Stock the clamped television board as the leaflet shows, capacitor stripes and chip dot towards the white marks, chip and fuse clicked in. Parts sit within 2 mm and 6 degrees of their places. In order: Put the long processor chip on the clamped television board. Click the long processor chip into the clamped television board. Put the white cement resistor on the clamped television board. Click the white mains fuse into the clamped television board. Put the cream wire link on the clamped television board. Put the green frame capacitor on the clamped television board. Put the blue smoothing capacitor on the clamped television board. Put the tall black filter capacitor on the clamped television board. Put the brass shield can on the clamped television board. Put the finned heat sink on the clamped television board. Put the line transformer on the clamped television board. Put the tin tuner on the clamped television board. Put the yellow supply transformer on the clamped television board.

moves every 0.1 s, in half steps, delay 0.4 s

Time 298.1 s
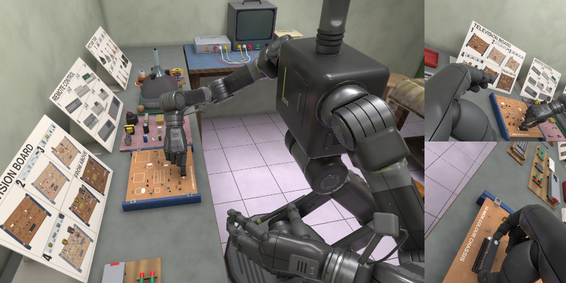C536 R473659429501600500515500401031t515515624i515578625m506544569r491540561l479540555e507629515 L523600331476527593597507523096t515512623i521394624m504394625r487393622l472396602e613635325

hold
hold
hold
R500500503
hold
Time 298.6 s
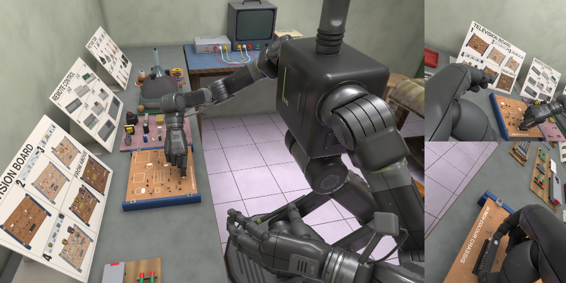C536 R473659429500600499516499401031t515515624i515578625m506544569r491540561l479540555e507629515 L523600331476526593597507523096t515512623i521394624m504394625r487393622l472396602e613635325

hold
R499498502
hold
R498500503501500498500
R498502503502498497500
R499502504502496497500
R498502503
R498504503501500498500
R499506502
R502506501
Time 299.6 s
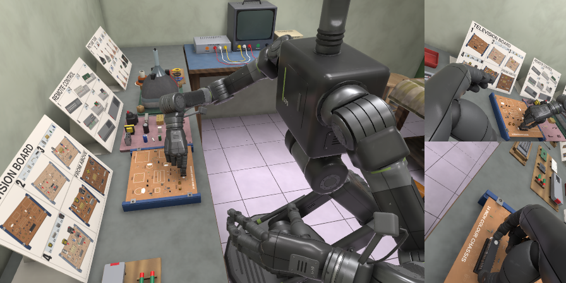C536 R473659430501600500516500401031t515515624i515578625m506544569r491540561l479540555e507629515 L523600331476526593597507523096t515512623i521394624m504394625r487393622l472396602e613635325

R500506503
R499504502
hold
hold
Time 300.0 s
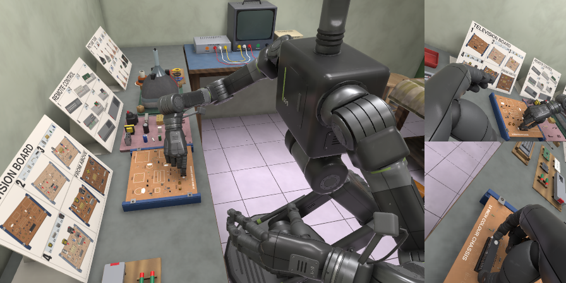C536 R473660430502600501517501401031t515515624i515578625m506544569r491540561l479540555e507629515 L523600331476526593597507523096t515512623i521394624m504394625r487393622l472396602e613635325

hold
Rt499502500i500498500
R499498502t499500500i500499500
Rt500499500i500501500
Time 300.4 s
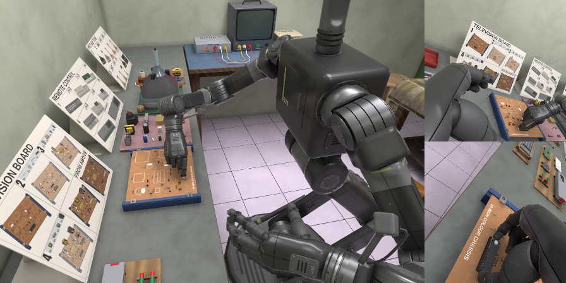C536 R473661430502600501517501401032t515514624i515578625m506544569r491540561l479540555e507629515 L523600331476526593597507523096t515512623i521394624m504394625r487393622l472396602e613635325

Rt500498500i500502500
Rt500498500i500503500
Rt500497500i500503500
Rm500500502r500500502l500500502
Rm500500504l500499502
Rm500500504l500499503
Rm500500503r500500502
